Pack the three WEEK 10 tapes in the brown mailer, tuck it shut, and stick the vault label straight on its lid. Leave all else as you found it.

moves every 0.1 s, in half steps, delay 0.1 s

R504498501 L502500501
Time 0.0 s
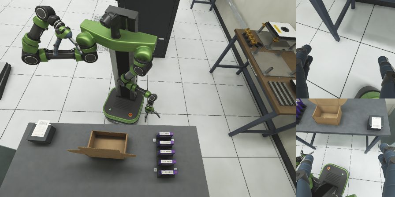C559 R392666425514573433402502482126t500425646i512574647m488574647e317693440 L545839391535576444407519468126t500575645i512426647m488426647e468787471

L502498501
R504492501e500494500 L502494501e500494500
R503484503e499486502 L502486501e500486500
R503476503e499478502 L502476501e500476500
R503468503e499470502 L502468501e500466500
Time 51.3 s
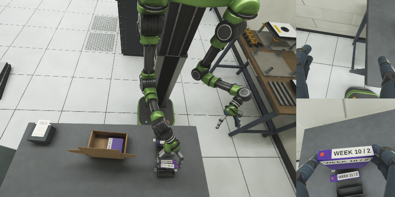C559 R548711273497570428401509513096t500444645i512557647m488557646e519696399 L657716331505574433400499492126t500575645i512426647m488426647e623702435

R421506564524538474500
R421508564524538474500
R423508565524538474500
R420510566523538476500
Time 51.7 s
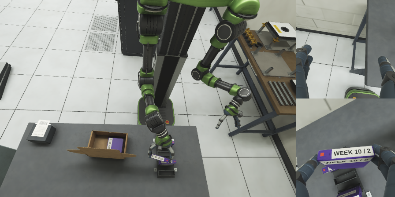C559 R538712282494578438407518531096t500444645i512557647m488557646e517698404 L657716331505574433400499492126t500575645i512426647m488426647e623702435

R420510566523538476500
R421508564523538476500
R421508564524538474500
R421508564524538474500
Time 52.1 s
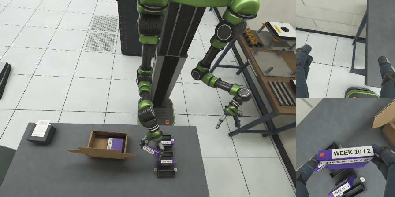C559 R525714292494586449418525552096t500444645i512557647m488557646e514700410 L657716331505574433400499492126t500575645i512426647m488426647e623702435

R420510566525538475500
R419510563525538475500
R418510561525536477500
R417510556523538476500
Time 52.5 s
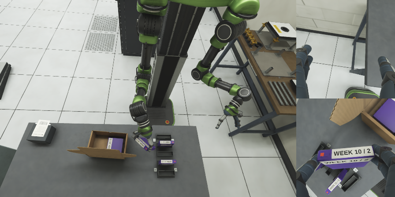C559 R513716301497593462434527571096t500444645i512557647m488557646e513700415 L657716331505574433400499492126t500575645i512426647m488426647e623702435

R416510549523538476500
R414510542524538474500
R409510532524538474500
R405510525524538474500
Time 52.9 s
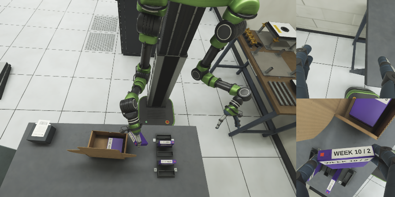C559 R500718309503597474454524585096t500444645i512557647m488557646e511701416 L657716331505574433400499492126t500575645i512426647m488426647e623702435

R403512513525538475500
R401514506525536475500
R398514497525536477500
R396514490523536476500
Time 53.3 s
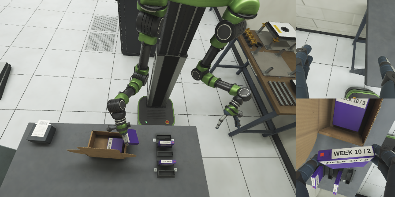C559 R485721312513598486475517595096t500444645i512557647m488557646e506699411 L657716331505574433400499492126t500575645i512426647m488426647e623702435

R397512486522536478500
R403510488520534477500
R419508489517528482500
R437506493513522486500
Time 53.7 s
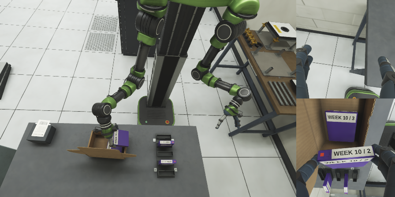C559 R470723310524597495495506600096t500444645i512557647m488557646e498696402 L657716331505574433400499492126t500575645i512426647m488426647e623702435

R461502495509514492500
hold
hold
hold
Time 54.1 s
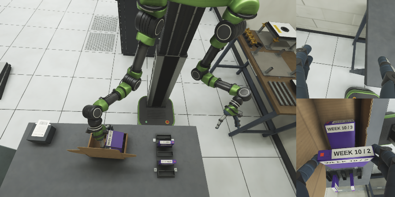C559 R462725309529596498505500600096t500444645i512557647m488557646e493693397 L657716331505574433400500492126t500575645i512426647m488426647e623702435

hold
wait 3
R503496503
hold
hold
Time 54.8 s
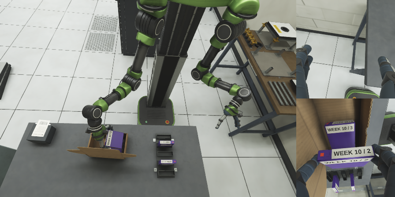C559 R462724309529596498505500600096t500444645i512557647m488557646e493693397 L657716331505574433400499492126t500575645i512426647m488426647e623702435

hold
hold
R499508491499500497500
R496524480
R491550478498500493500
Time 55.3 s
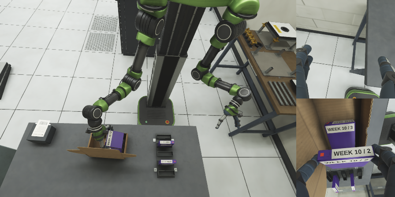C559 R462725308529596498505500600096t500444645i512557647m488557646e493693397 L657716331505574433400499492126t500575645i512426647m488426647e623702435

R485572482499500489500
R480584491498502487500
R479584499498502487500
R482572502
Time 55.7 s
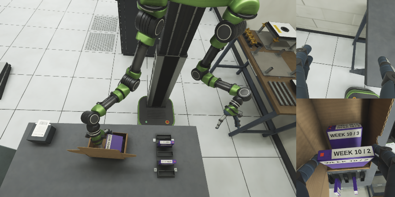C559 R459736305535594498506500600096t500444645i512557647m488557646e491692395 L657716331505574433400499492126t500575645i512426647m488426647e623702435

R490558505500500494500
R494546504
R497540503
R497536503
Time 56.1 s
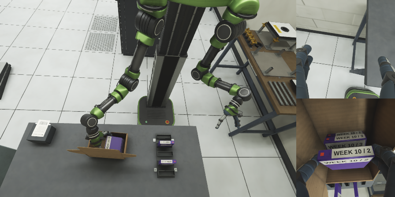C559 R457746305538593498506500600096t500444645i512557647m488557646e488691394 L657716331505574433400499492126t500575645i512426647m488426647e623702435

R497532501
R499522502
hold
hold
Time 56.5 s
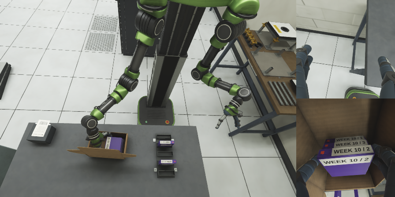C559 R457750305538592498506500600096t500444645i512557647m488557646e488690393 L657716331505574433400499492126t500575645i512426647m488426647e623702435

hold
hold
R501500503t500519501i500486501m500483501 L487492495498502499500t500496500i500504500m500504500
Rt500506501i500495501m500494501 L470482490496504499500t500488500i500512500m500512500
Rt500499500i500501500m500501500 L441470480494508500500t500488500i500512500m500512500
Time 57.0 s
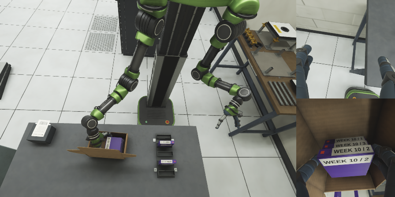C559 R457751305538592498506500600096t500444645i512557647m488557646e487690393 L657716331505574433400500492126t500574646i512427647m488427647e623702435

R502496501t500498500i500502500m500502500 L419458470492510499500t500489500i500511500m500511500
R506480502499500504500t500497500i500503500m500503500 L400450464492514499500t500489500i500511500m500511500
R508456501498500506500t500496500i500504500m500504500 L389442460490514499500t500489500i500511500m500511500
R513424500499500508500 L381440457490516499500t500489500i500511500m500511500
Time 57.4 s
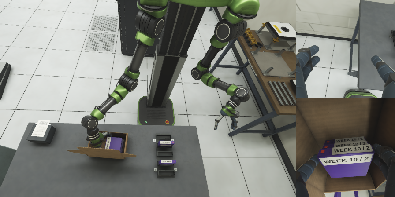C559 R457751305538593498506500600101t500441645i512559647m488559646e488690393 L646710327502572430400500497101t500560646i512442647m488442647e623702436

R516396503501500511500t500497500i500501500m500502500 L380438455487516500500t500489500i500511500m500511500
R522382516502500513500t500499500i500499499 L378436454487518500500t500489500i500511500m500511500
R524382529501500511500m500499500 L378438454487518500500t500499500i500501500m500501500
R522404541m500499501 L378436454487516500500t500489499i500508499m500508499
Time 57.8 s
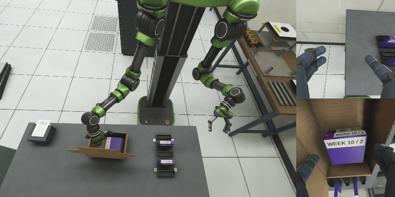C559 R459737305533594498506500600107t500437645i512561647m488562646e491692395 L627701319497568427400502505074t500546646i512455647m488455647e625702433

R518432546501500504500 L378438456487516500500t500499500i500501500m500501500
R510460537 L378436456487516500500t500489498i500509499m500509499
L378438456487518500500t500499500i500502500m500502500
L378436454487518500500t500491499i500506500m500506500
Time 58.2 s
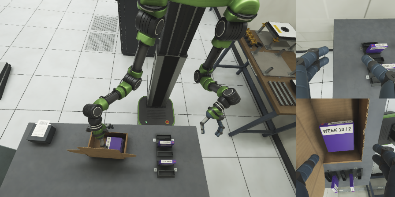C559 R462725311529596498506501600107t500437645i512560646m488561647e494694399 L608691311491563423401503513063t500540645i512460647m488460647e625701425

L380438455488516498500t500503500i500499500m500499500
L384440456490516499500t500503500
L391444461490514499500
L409452469491514501500
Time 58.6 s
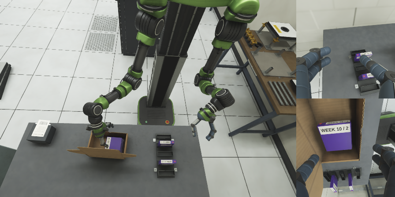C559 R462724312529596498506500600106t500437645i512560646m488561647e494694400 L589682303485559420403505522058t500538645i512462646m488462646e623700413

L431462479494510500500
R503498503 L458476488496506501500
hold
hold
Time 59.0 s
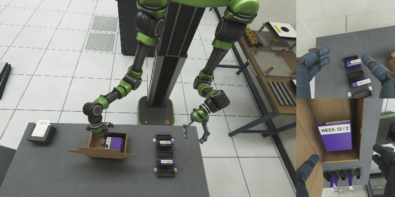C559 R462724312529596498506500600106t500437645i512560646m488561647e494694400 L576675299481556419404506527061t500540645i512461646m488461646e619697405

hold
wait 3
L504498501
L506498502
hold
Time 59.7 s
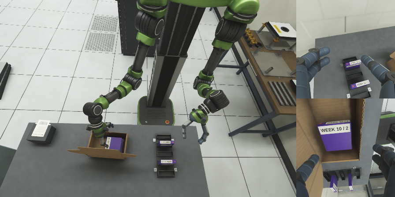C559 R462724312529596498506500600106t500437645i512560646m488561647e494694400 L575675298480555419404506528061t500540645i512461646m488461646e619697404

hold
hold
hold
B500498500
B500491499
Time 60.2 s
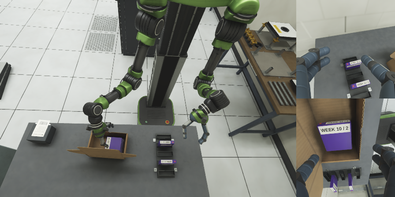C559 R462724312529596498506500600106t500437645i512560646m488561647e494694400 L576675298480555419404506528061t500540645i512461646m488461646e619697404

B500481497
B499471496
B499463494
B499455493
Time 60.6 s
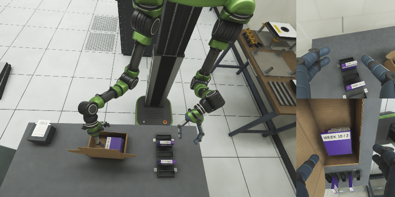C559 R453724313529596498507500600106t500437645i512560646m488561647e486694400 L567675298479555419404506528061t500540645i512461646m488461646e611697404

B499448492
B499444492
B499441492
B498440491
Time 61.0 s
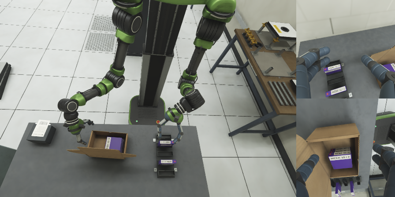C559 R426724316529596497509500600106t500437645i512560646m488561647e464694402 L539675298478555420405506531061t500540645i512461646m488461646e589697403

B498440491
B499442491
B499445492
B499450493
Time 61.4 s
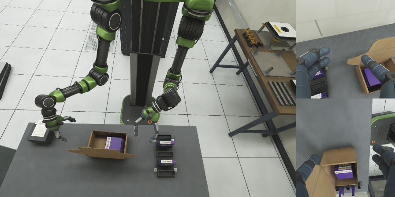C559 R396724320529596496512500599106t500437645i512560646m488561647e437694405 L509675299476555420406507533061t500540645i512461646m488461646e562697403

R506496500500500500500 B499457494
B499465495
B499474496
B500484498
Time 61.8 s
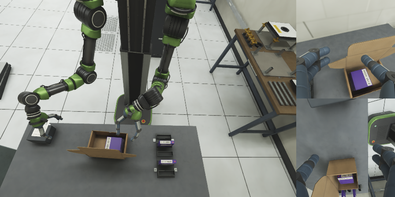C559 R377724323529595496513500599106t500437645i512560646m488561647e417694408 L489675300474555421406507535061t500540645i512461646m488461646e542697403

hold
hold
hold
R501498503
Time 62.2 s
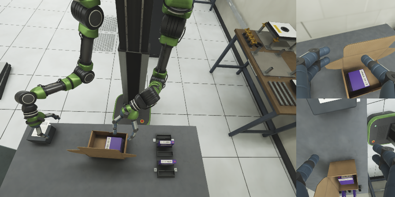C559 R375724324529596496513500599106t500437645i512560646m488561647e413694408 L487675300474555421406506535061t500540645i512461646m488461646e538697403

hold
hold
hold
hold
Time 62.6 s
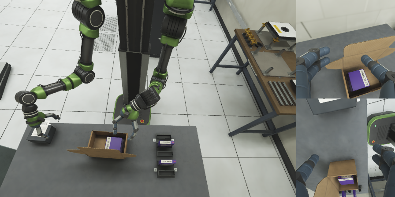C559 R374724324529596496514500599106t500437645i512560646m488561647e413694408 L487675301474555421407506535061t500540645i512461646m488461646e538697403

hold
hold
R506498500497496503500t500510501i500491501m500492500 L499500485
R509498499491492508500t500513501i500487501m500489500 L489502465498500499500
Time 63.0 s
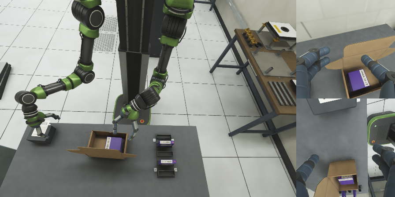C559 R374724324529596496513500599106t500437645i512560646m488561647e413694408 L487675300474555421407506535061t500540645i512461646m488461646e538697403

R515496494483484513500t500513500i500487500m500489500 L480506436496500501500
R520496490477478518500t500511500i500489500m500489500 L475512413494500500500
R527496490474474521500t500511500i500489500m500489500 L475522399
R530496487471472524500t500505500i500495500m500490500 L480530396496500501500
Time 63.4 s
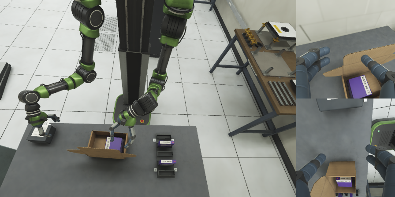C559 R376724322523597490505509599077t500453646i512546647m488548647e415695410 L484676290474554420407507535061t500540645i512461646m488461646e536695398

R532496488468470525500t500505500i500495500m500495500 L486540404
R532496488468470525500t500501500i500499500m500499500 L492544417
R530494487468468525500t500508499i500494499m500496499 L497540448497500501500
R530496487468468525500t500502500i500499500m500498500 L501530479496500501500
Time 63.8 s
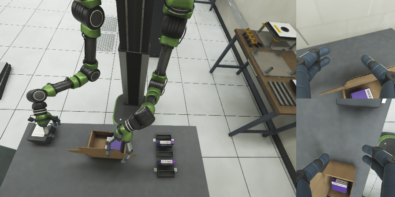C559 R380724320513596477487525596065t500458646i512540647m488541647e420698415 L481682275474553419407507535061t500540645i512461646m488461646e534691389

R530496487466468524500t500507499i500495499m500494499 L504518512494500500500
R530496487466468524500t500498500i500501500m500500501 L505508534490500499500
R530496487466470526500m500501500 L504502550482500498500
R530496487466470526500 L504502556473500499500
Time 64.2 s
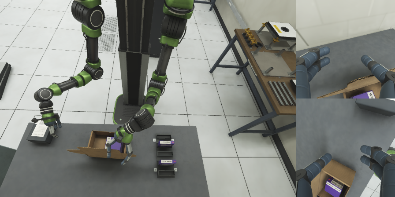C559 R384723317506592462466538586058t500463645i512537646m488538647e424700421 L481685276474550417407509535061t500540645i512461646m488461646e535692390

R530498487468470525500 L505506561466500499500
R530496485468468525500 L506512563463500498500
R529498484468468525500 L507522561465500497500
R529498484468468527500 L506532557467500497500
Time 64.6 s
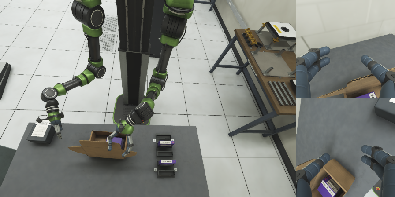C559 R389723314501585447447546572061t500460645i512539646m488539646e428701425 L482685285474535410407515533061t500540645i512461646m488461646e537697403

R529498484466468524500 L504542550470500496500t500501501
R529498484466468524500 L503548546473500497500
R527498484466468524500 L504556537480498495500
R527500484468470527500 L505568529485498495500
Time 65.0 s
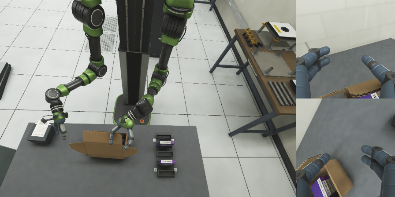C559 R393722312501574433430549552061t500460645i512539646m488539646e430701428 L482689293474522406407519530063t500541646i512461646m488461646e541700415

R527500482468468527500 L502572518
R527500482468468525500 L502570511
R527498484468468525500 L502568507
R526496486466468524500 L501566503t500499500
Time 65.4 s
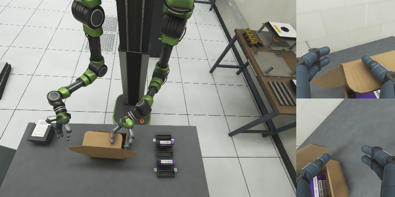C559 R397722308504562421416545531062t500460645i512539646m488539646e430701428 L482700296475518405407522529063t500541646i512461646m488461646e543701423

R526496486466468526500 L502562494t500498500
R526498486468468527500 L501562490t500499500
R527500482468470525500 L504536493
R528500480468468525500 L504496501
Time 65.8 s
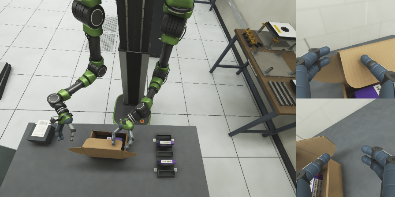C559 R402722306512546412407535506062t500460645i512539646m488539646e429701426 L482708295475517405407522528060t500539646i512461646m488461646e544701423

R527498482468468525500 L502450505503500499500t500501500
R527496484468468525500 L507422504504500499500t500501500
R525496488468468525500 L530414500507504504500
R526498486468470525500 L560428493508508509500
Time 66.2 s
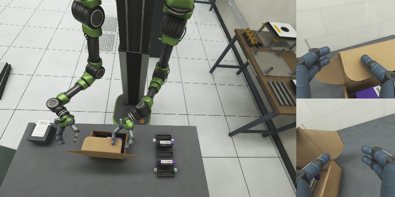C559 R406722303520534408404523487062t500460645i512539646m488539646e427700423 L483701295475518405407522529061t500540646i512461646m488461646e544701424

R524498485468470525500 L594462490508514513500
R524498485471472524500 L620496490506518519500
R520498486475476519500 L616542493506518521500
R516498491480480514500 L596580497505518523500
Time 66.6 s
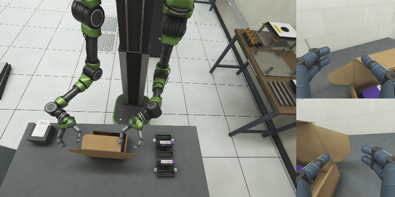C559 R409721300531522408405507470062t500460645i512539646m488539646e424699418 L496696294466520408408514537061t500540646i512461646m488461646e545701422

R512498496 L561608500504516520500
L534620501502514518500
L514608503502510513500
R501498503499500502500 L508586503503506510500
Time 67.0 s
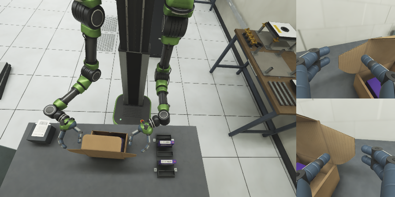C559 R411721299537517409407500463062t500460645i512539646m488539646e422698415 L506712294456518412411503545061t500540646i512461646m488461646e546701422

L503554503502504505500
L503528503501502503500
hold
hold
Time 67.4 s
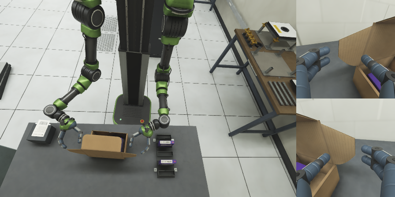C559 R411721299537517409407500463062t500460645i512539646m488539646e422698415 L506721294454517413412500547061t500540646i512461646m488461646e546701420

hold
R500498500
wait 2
L499500502
L497500501
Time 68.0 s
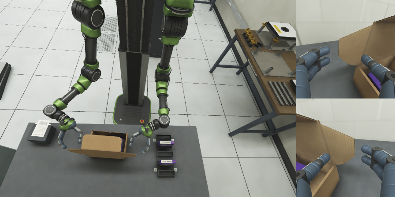C559 R411721299536517409407500463062t500460645i512539646m488539646e422698415 L506721294454517413412500547061t500540646i512461646m488461646e546701420

hold
L499498502
hold
hold
R501498485500498500500 L501498485
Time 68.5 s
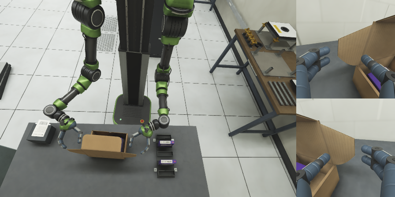C559 R411721299536517409407500463062t500460645i512539646m488539646e421698415 L506721294454517413412500547061t500540646i512461646m488461646e546701420

R503498467 L498498468
R507496448500496500500 L489496452
R516498440 L478498448
R533496452500500500500 L460496463500498500500
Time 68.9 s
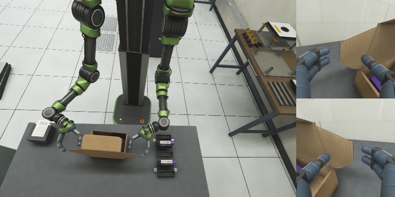C559 R411721294538517409408500462062t500460645i512539646m488539646e420697411 L505721289453517413412500547061t500540646i512461646m488461646e546700416

R550498473500504500500 L449498483500494500500
R553498493500510500500 L449498502500488500500
R549496506500516500500 L460498512500482500500
R536498512500526500500 L473498516500472500500
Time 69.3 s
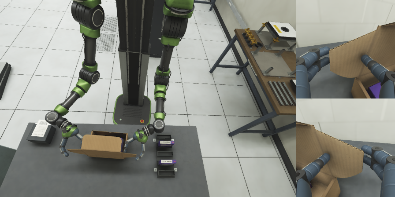C559 R418721288535518408407500464062t500460645i512539646m488539646e421696408 L497721285457518412410500544061t500540646i512461646m488461646e545700412

R523498514500534500500 L483498518500464500500
R516500516500542500500 L490500518500458500500
R513500519498546499500 L494500519500454500500
R513500519498548499500m500498500 L495500520500454500500
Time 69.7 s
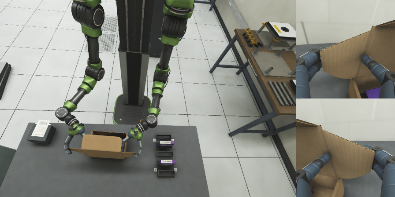C559 R421721290518518403402500481063t500460645i512540646m488541646e427699418 L495721287474518405404500526062t500540646i512461646m488459646e544701418

R512498521498546499500 L495498521499456502500
R514498528500536500500 L492498531497466501500m500503501
R519500536500526500500m500497500 L486498542497476501500
R530500548499512502500 L476500553497490501500
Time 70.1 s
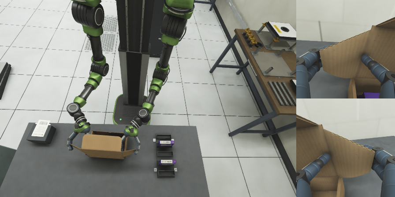C559 R423721294495518402400500505063t500460645i512540646m488541646e434701432 L494721291497518402400500503063t500540646i512461646m488458647e544701425

R542500557499500502500i500498501 L467498560500502500500m500504500
R551500560499492502500 L457500564500510500500m500505500
R558500558498486499500m500496500 L449498563500516500500m500506500
R563500551498480499500i500498500 L443500557500520500500m500506499
